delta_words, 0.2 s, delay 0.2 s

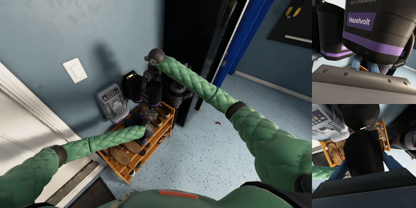R -38 516 621, -20 96 20, 71 0 71, 97. L -43 711 613, 9 -9 99, 100 0 -9, 20. Camera 1084, 0 76 65, 100 0 0

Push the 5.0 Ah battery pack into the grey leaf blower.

R right 29 up 13 away 32 cw 14 close 10 L right 28 up 15 away 34 tipaway 1 cw 4
